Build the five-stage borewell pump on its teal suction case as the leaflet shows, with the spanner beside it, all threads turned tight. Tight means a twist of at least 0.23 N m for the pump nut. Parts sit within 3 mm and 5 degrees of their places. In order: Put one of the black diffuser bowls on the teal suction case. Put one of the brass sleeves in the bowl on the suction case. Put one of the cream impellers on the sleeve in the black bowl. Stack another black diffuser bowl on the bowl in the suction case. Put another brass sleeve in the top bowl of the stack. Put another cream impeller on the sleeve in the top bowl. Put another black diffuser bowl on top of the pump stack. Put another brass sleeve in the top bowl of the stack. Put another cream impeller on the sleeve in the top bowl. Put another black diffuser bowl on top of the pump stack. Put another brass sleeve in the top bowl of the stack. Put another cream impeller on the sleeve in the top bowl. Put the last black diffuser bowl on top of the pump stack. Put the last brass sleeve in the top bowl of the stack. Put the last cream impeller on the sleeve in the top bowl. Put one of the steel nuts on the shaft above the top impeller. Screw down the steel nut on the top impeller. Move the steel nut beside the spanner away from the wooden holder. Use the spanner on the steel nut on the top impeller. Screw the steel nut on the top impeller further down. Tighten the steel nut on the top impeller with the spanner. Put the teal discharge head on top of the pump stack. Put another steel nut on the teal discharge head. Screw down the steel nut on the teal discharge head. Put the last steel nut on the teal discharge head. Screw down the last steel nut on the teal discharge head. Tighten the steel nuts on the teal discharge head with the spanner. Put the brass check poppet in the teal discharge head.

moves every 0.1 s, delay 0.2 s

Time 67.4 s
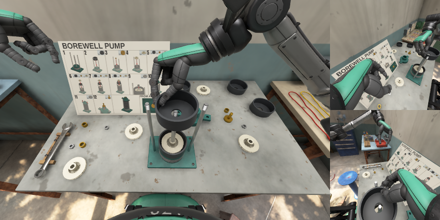C551 R499557299469584456417500556000t515542623i523552625m506552624r490543556l478541551e603559278 L430540318544584468443499418017t515475624i515430626m506456574r490460566l479461560e375537242 E500545

R500543500t508547464
R500541500
R500537500
R501527500501501500500
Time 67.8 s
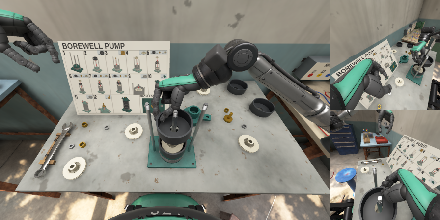C551 R499573300469584455417500556000t515542623i523552625m506552624r490543556l478541551e605564273 L430540318544584468443499418017t515475624i515430626m506456574r490460566l479461560e375537242 E500545

R501518500
R500509500
R500505501
R500502501
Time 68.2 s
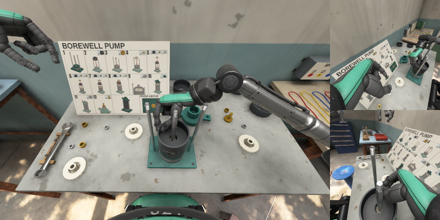C551 R499585299469584456418499557000t515542623i523552625m506552624r490543556l478541551e606568269 L430540318544584468443499418017t515475624i515430626m506456574r490460566l479461560e375537242 E500545

R500501500
hold
hold
hold
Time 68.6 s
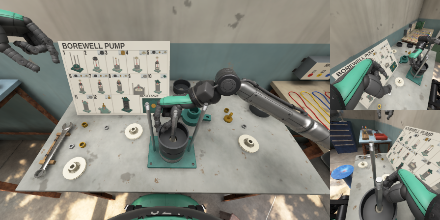C551 R499586300469584456418499557000t515542623i523552625m506552624r490543556l478541551e606568268 L430540318544584468443499418017t515475624i515430626m506456574r490460566l479461560e375537242 E500545

R500500500
R500502501
R500504501
R499504501
hold
R500501500501500502500
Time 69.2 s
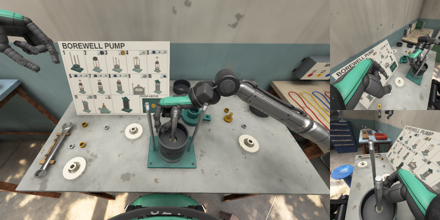C551 R499588300469584456418499557000t515542623i523552625m506552624r490543556l478541551e606569268 L430540318544584468443499418017t515475624i515430626m506456574r490460566l479461560e375537242 E500545

R501501499501500503500
R502501499501500503500
R501501500501500502500
R501503500
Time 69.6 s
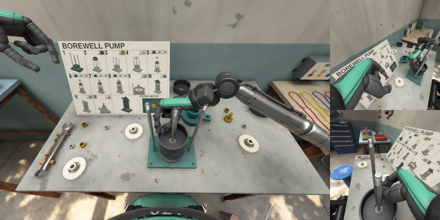C551 R499588300467584457418497557000t515542623i523552625m506552624r490543556l478541551e607569267 L430540318544584468443499418017t515475624i515430626m506456574r490460566l479461560e375537242 E500545

R500504500
R500499500
hold
hold
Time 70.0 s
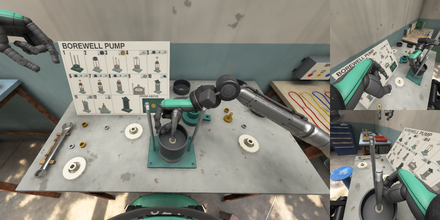C551 R499589300465584458418494557000t515542623i523552625m506552624r490543556l478541551e607570266 L430540318544584469443499418017t515475624i515430626m506456574r490460566l479461560e375537242 E500545

R500500500
hold
hold
hold
hold
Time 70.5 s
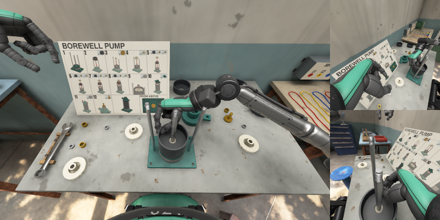C551 R499589300465584458418495557000t515542623i523552625m506552624r490543556l478541551e607570266 L430540318544584468443499418017t515475624i515430626m506456574r490460566l479461560e375537242 E500545

R500500501
hold
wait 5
Rt503527486i496486493m499486492
Rt501500500i500499500m500499500
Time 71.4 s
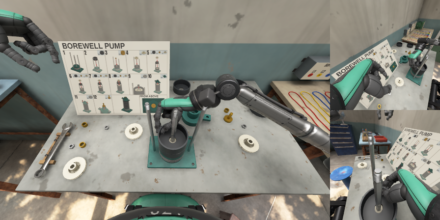C551 R499589300465584458418495557000t515542623i523552625m506552624r490543556l478541551e607570266 L430540318544584468443499418017t515475624i515430626m506456574r490460566l479461560e375537242 E500545

Rt500499500i501501500m500501500
Rt500499500i503501500m499502500
Rt499500499i501502499m499502499
Rt499499500i501502500m500502500
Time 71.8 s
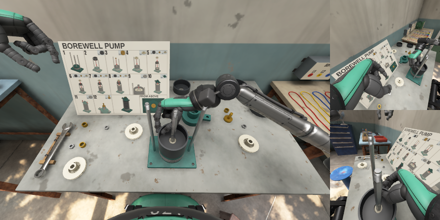C551 R499589300465584458418495557000t516538624i523553625m506554625r490543556l478541551e607570266 L430540318544584468443499418017t515475624i515430626m506456574r490460566l479461560e375537242 E500545

Rt499493500i501508500m500507500r500498503l500500502
Rt500493501r500497504l500499503
Rt500495501r500498506l501498506
Rm501502501
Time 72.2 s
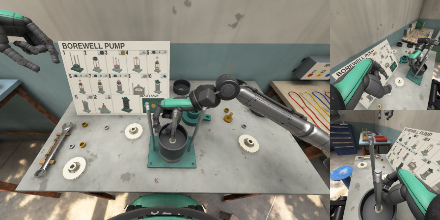C551 R499589300466584458418495557012t515533624i524560625m506560625r490541559l478541553e607570266 L430540318544584468443499418017t515475624i515430626m506456574r490460566l479461560e375537242 E500545

Rl500500503
Rr500500502l500500502
Rr500500502l500500502
Rr500500502
Rr500500502
R500494499 L500501495t500502500i500499500
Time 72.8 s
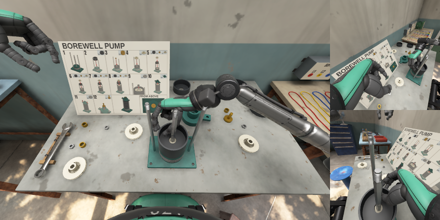C551 R499589300465584458418495557016t515531624i524562625m507562626r490540564l478539559e607570266 L430540318544584468443499418017t515475624i515430626m506456574r490460566l479461560e375537242 E500545

R500485499 L499505487501501502500
R505479501 L499510476503501504500t500502500e496453456
R513477505500501500500 L500515467504502505500
R523477509500502500500 L498520461504501505500
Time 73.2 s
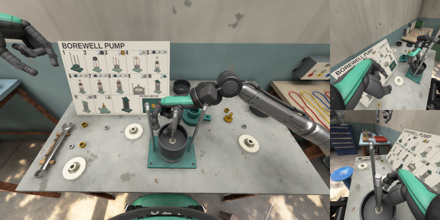C551 R500584300465584458418495557016t515531624i524562625m507562626r490540566l478540559e608568267 L430542313541586469442499419019t515477624i515429626m506456574r490460566l479461560e374528233 E500545

R535477514500503500500 L496527460503501504500
R544477519499504500500 L493534461502501503500
R548476521499504500500 L492540465501502501500
R547476520499504500500 L490545470500502499500
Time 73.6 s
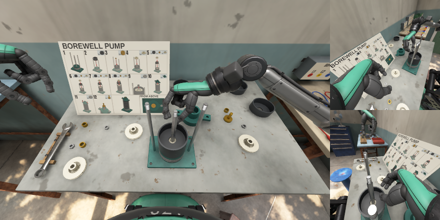C551 R510576305464584459420495560016t515531624i524562625m507562626r490540566l478540559e611564265 L428551300536589472441499420019t515477624i515429626m506456574r490460566l479461560e377512216 E500545

R548475518499504499500 L489549478
R548475515499505499500 L489552486498501499500
R549473509499506499500 L490553495498502499500
R549473501500507498500 L491554502497502498500
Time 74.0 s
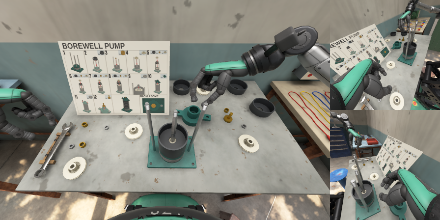C551 R530566313462583460424496565016t515531624i524562625m507562626r490540566l478540559e619556259 L424570289537589472439500421019t515477624i515429626m506456574r490460566l479461560e381509205 E500545

R547472491500508497500e521461462 L491554509497502498500
R545471486500508497500 L492552513497502498500
R545471492500509498500 L494547515498501498500
R547473503499508499500 L495539514499501498500
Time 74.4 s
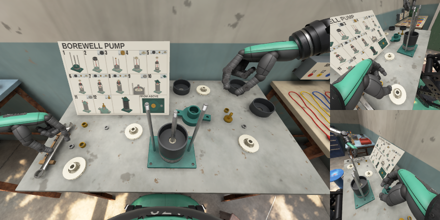C551 R552553312460585466432498574016t515531624i524562625m507562626r490540566l478540559e629539242 L420595291539586467437499423019t515477624i515429626m506456574r490460566l479461560e376518216 E500545

R546475513498507500500 L496527512
R542479516498505500500 L498517508499500500500
R532485514498504500500 L499509505500500500500
R521490510 L500504502
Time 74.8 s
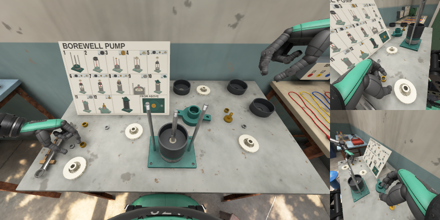C551 R568543314457585469440499580016t515531624i524562625m507562626r490540566l478540559e630532236 L419606296541584465436500423019t515477624i515429626m506456574r490460566l479461560e374525224 E500545

R509495505499501500500 L499501501500500500500
hold
L500500501
hold
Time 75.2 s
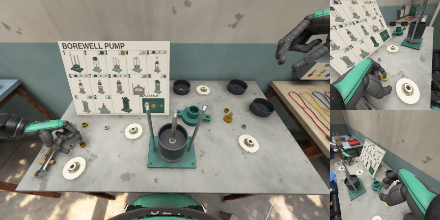C551 R575540318456584469442500582016t515531624i524562625m507562626r490540566l478540559e629535240 L419608297541584464436499423019t515477624i515429626m506456574r490460566l479461560e374527226 E500545

L500500500
hold
L500500500
L501501502
L502502504
L503503505
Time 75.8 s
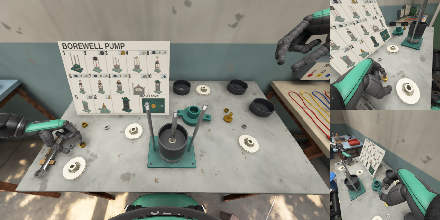C551 R575540318456584469442500582016t515531624i524562625m507562626r490540566l478540559e629536240 L419608297541584465436499423019t515477624i515429626m506456574r490460566l479461560e374528226 E500545

L503503504501500500500
L503503504
L503503503
L502504503
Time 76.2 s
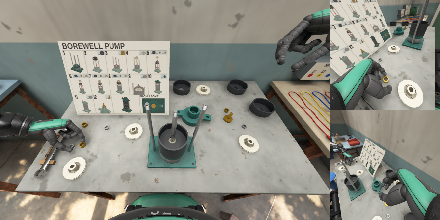C551 R575540318456584469442500582016t515531624i524562625m507562626r490540566l478540559e629536240 L420610299541584465436500423019t515477624i515429626m506456574r490460566l479461560e373529227 E500545

L502504503
L502505502
L502505502
L502505501
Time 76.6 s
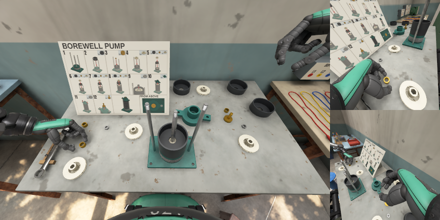C551 R575540318456584469442500582016t515531624i524562625m507562626r490540566l478540559e629536240 L421611300541584465436500423019t515477624i515429626m506456574r490460566l479461560e373531229 E500545

L502505501
L502506501
L502506502
L500500500
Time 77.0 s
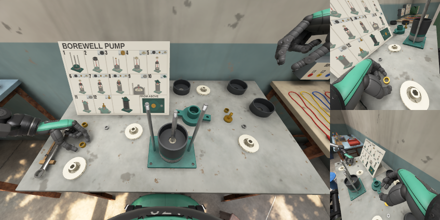C551 R575540318456584469442500582016t515531624i524562625m507562626r490540566l478540559e629536240 L422614301541584465436500423019t515477624i515429626m506456574r490460566l479461560e373532230 E500545

Li499498500
Lt499499500
hold
hold
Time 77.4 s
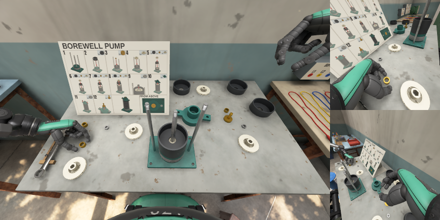C551 R575540318456584469442500582016t515531624i524562625m507562626r490540566l478540559e629536240 L422614301541584465436500423020t515478624i515430625m506456574r490460566l479461560e373532230 E500545

hold
Lt499498500i499501500
L500500500500500499500t500495500i500505500
hold
Lt500495500i500506500
Lt499496500i500505500
Lt499496500i500505500
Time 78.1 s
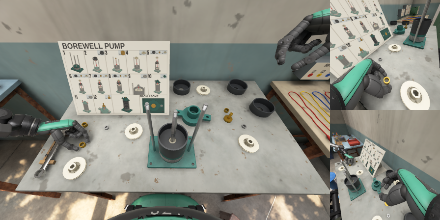C551 R575540318456584469442500582016t515531624i524562625m507562626r490540566l478540559e629536240 L422614301542584465436500423014t516474624i515434625m506456574r490460566l479461560e373532230 E500545

Lt500496500i501506500
Lt499499500i500502500
L500500500t500493498i501507498m500500499r500500499l500500499
Lt501486496i502513495m500500497r500500497l500500497
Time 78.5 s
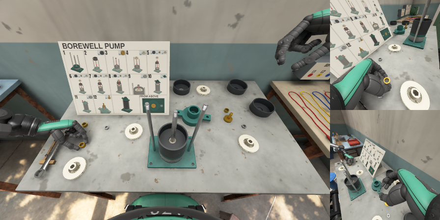C551 R575540318456584469442500582016t515531624i524562625m507562626r490540566l478540559e629536240 L422614301542584465436500423009t516471625i515438626m506456574r490460566l479461560e373532230 E500545

Lt501488496i502511496
Lt500492498i501507498m500500497r500500497l501500497
Lm500500497r500500497
Lm500500497r500500497l501499498
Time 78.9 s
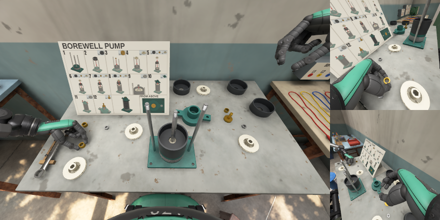C551 R575540318456584469442500582016t515531624i524562625m507562626r490540566l478540559e629536240 L422614301542584465436500423007t516470624i516440625m506456572r490460563l479461557e373532230 E500545

Lm500500497r500500497l500500498
L500499500
L502493500m500500497r500499497l500500498
L506484500500501500500
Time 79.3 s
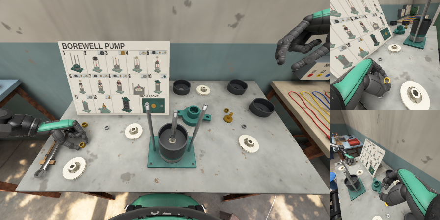C551 R575540318456584469442500582016t515531624i524562625m507562626r490540566l478540559e629536240 L422614301542584465436500423008t515470624i516439626m507456568r491460560l479461554e373532230 E500545

L517476501501502501500t501492498m500500497l500499498
L529471501501504501500
L539467501501505501500m500499498r499499499l500499499
L544465501501506501500
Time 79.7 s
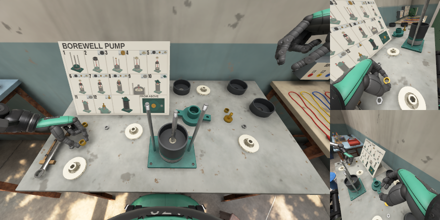C551 R575540318456584469442500582016t515531624i524562625m507562626r490540566l478540559e630536240 L426607301541584465434500425008t515470624i516439626m507456565r491459557l479460552e373531229 E500545

L547465502501506501500
L548465503501506500500r500498499l500499499
L548466503501507500500
L548466504501507501500l500499500
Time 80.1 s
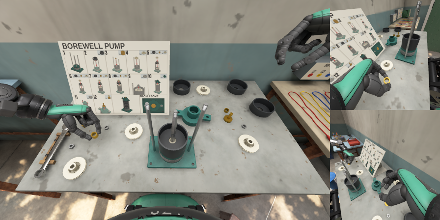C551 R575540318456584469442500582016t515531624i524562625m507562626r490540566l478540559e629536240 L444593302536586463428500430008t515470624i516439626m507455563r490458557l478459551e373531230 E500545

L548468507500508500500
L549469510499509499500
L549471512499510499500e520524554
L550472513499511499500e526519557
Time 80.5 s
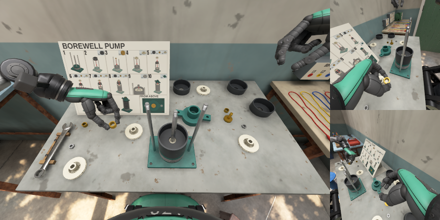C551 R575540318456584469442500582016t515531624i524562625m507562626r490540566l478540559e629536241 L466578304531586459420500440008t515470624i516439626m507455563r490457556l478458551e377541247 E500545

L550471509499511499500e530512555
L549469503499511499500
L546466494499510499500
L544464488499508499500
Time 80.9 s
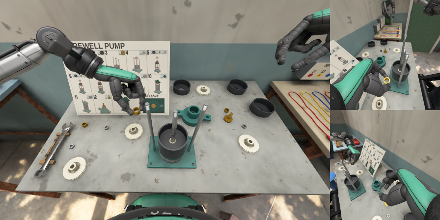C551 R575540318456584469442500582016t515531624i524562625m507562626r490540566l478540559e629536240 L486566307525585453412500453008t515470624i516439626m507455563r490457556l478458551e388547269 E500545

L540465485499507499500
L535468485500507499500
L526477486500505499500
L516487487
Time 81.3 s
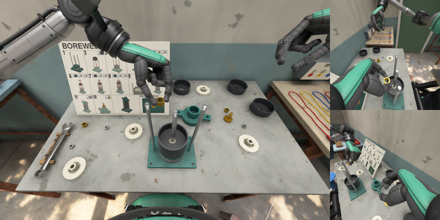C551 R575540318456584469442500582016t515531624i524562625m507562626r490540566l478540559e629536240 L502552302520584450407500464008t515470624i516439626m507455563r490457556l478458551e400545283 E500545

L507496489
L502500493
L500501496499501500500e498497499
L500501498e499497500
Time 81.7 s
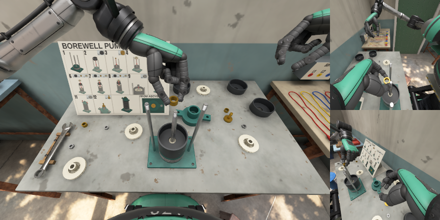C551 R575540318456584469442500582016t515531624i524562625m507562626r490540566l478540559e629536240 L506549298519584450406500465008t515470624i516439626m507455563r490457556l478458551e403544285 E500545

L500500499500500500500
hold
hold
hold
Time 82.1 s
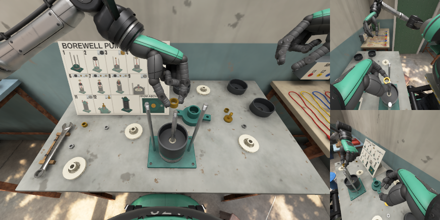C551 R575540318456584469442500582016t515531624i524562625m507562626r490540566l478540559e629536240 L506550297519584449406500466008t515470624i516439626m507455563r490457556l478458551e403543285 E500545

hold
L500501499
L501502497
L502503496
L502503496
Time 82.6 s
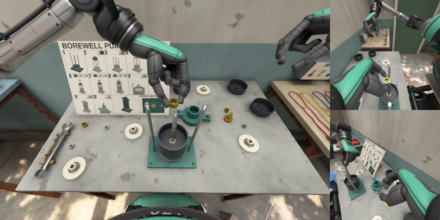C551 R575540318456584469442500582016t515531624i524562625m507562626r490540566l478540559e629536240 L507550297519584449406500466008t515470624i516439626m507455563r490457556l478458551e402543285 E500545

L502503496
L501503496
L501504497
L500504499
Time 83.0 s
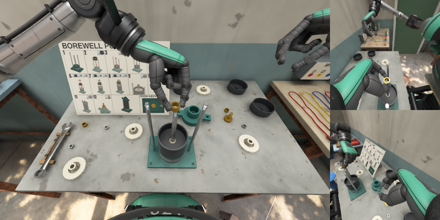C551 R575540318456584469442500582016t515531624i524562625m507562626r490540566l478540559e629536240 L507551295519584449406500466008t515470624i516439626m507455563r490457556l478458551e402544285 E500545

L500504500
L500505500
L500505500
L500505500t502492498
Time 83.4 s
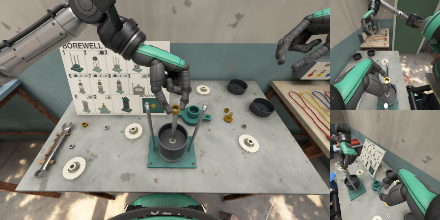C551 R575540318456584469442500582016t515531624i524562625m507562626r490540566l478540559e629536240 L508553295519584449406500466008t515470624i516439626m507455563r490457556l478458551e402544284 E500545

L500505499
L500505499
L500505500
L500505500
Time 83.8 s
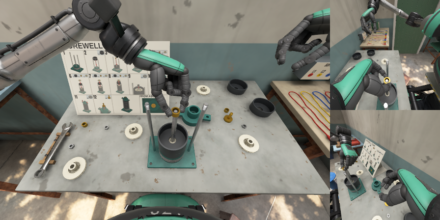C551 R575540318456584469442500582016t515531624i524562625m507562626r490540566l478540559e629536240 L508555295519584449406500466008t516470624i516439626m507455563r490457556l478458551e402545284 E500545

hold
hold
hold
L500508500
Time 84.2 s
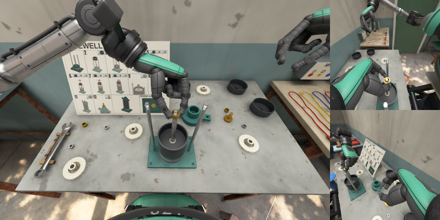C551 R575540318456584469442500582016t515531624i524562625m507562626r490540566l478540559e629536240 L508557295519584449406500466008t517470624i516439626m507455563r490457556l478458551e402546284 E500545

L500517500
L500526499
L500530499
L499533499
L499533500
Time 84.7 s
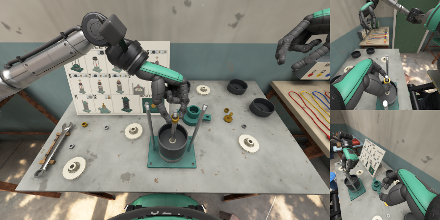C551 R575540318456584469442500582016t515531624i524562625m507562626r490540566l478540559e629536240 L508564295519584449406500466008t517470624i515439626m507455563r490457556l478458551e401550282 E500545

L500533500e497511493
L500532500t500492498i501509497e498509494
L500527499t500493498e499507495
L500520499i501508497
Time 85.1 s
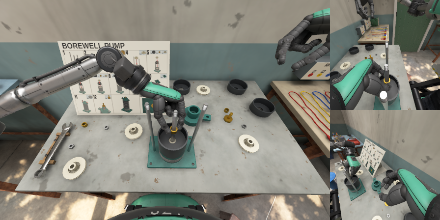C551 R575540318456584469442500582016t515531624i524562625m507562626r490540566l478540559e629536240 L508576295519584449406500466008t517470624i515439626m507455563r490457556l478458551e400554279 E500545

L500511499
hold
hold
hold
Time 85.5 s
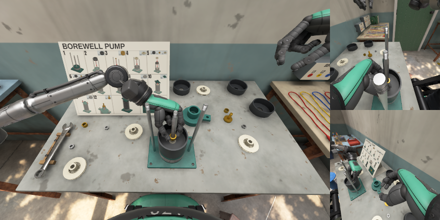C551 R575540318456584469442500582016t515531624i524562625m507562626r490540566l478540559e629536240 L508585295519584449406500466008t516470624i515439625m507455563r490457556l478458551e400557278 E500545

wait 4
Lt500496499i500504499
Lt501500500i500501500
Lt500501500i500499500
Lt500502500i500499500
Lt500502500i500498500
Lt500503500i500497500
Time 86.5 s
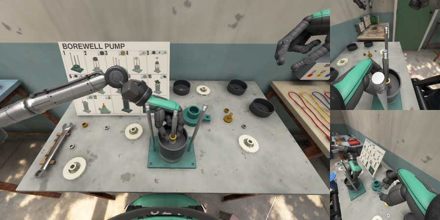C551 R575540318456584469442500582016t515531624i524562625m507562626r490540566l478540559e629536240 L508585295519584449406500466010t516471624i515438625m507455563r490457556l478458551e400557278 E500545

Lt500503500i500495500m500500501r500501501l500500501
Lt500502500m500502504r500502503l501502503
Lm500502507r500503504l501503504
Li500499500m500501507r500502506l500501504
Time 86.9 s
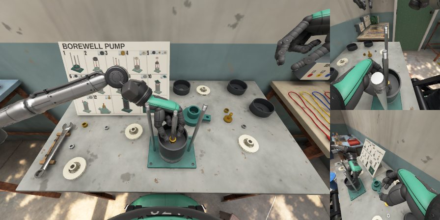C551 R575540318456584469442500582016t515531624i524562625m507562626r490540566l478540559e629536240 L508585295519584449406500466016t515475624i515433625m507455564r490457557l478458552e400557278 E500545

Lm500500506r500500504l500501503
Lm500500502r500500503
Lm499500502r500500502l501500502
Lr500500502
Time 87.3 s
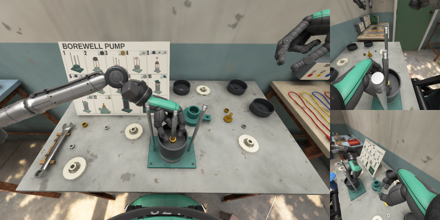C551 R575540318456584469442500582016t515531624i524562625m507562626r490540566l478540559e629536240 L508585295519584449406500466016t515475624i515432625m507457572r490460563l478461557e400557278 E500545

Lr500500502l500500502
L499494500r500500502
L499484500l500500501
L498475505
L496470513
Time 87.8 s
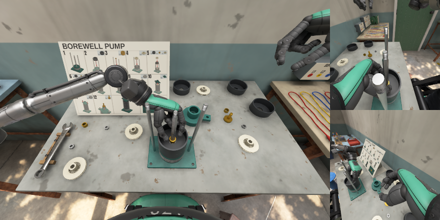C551 R575540318456584469442500582016t515531624i524562625m507562626r490540566l478540559e629536240 L507584295519584449406500466016t515475624i516432625m506457573r490460566l478461559e400557278 E500545

L490477523500497500500t500503500i500497500
L482493531500491500500
L475510536500485500500
L472522535500481500500m500500501
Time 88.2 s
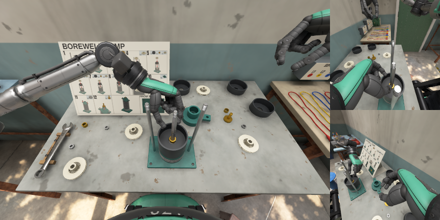C551 R575540318456584469442500582016t515531624i524562625m507562626r490540566l478540559e629536240 L505574301520584450407500463018t515477624i516430625m506457574r490460566l478461559e400553280 E500545

L471529531501480501500
L472534525502480502500e480499477
L469536517502480502500e478497472
L463538507502480501500e475495465
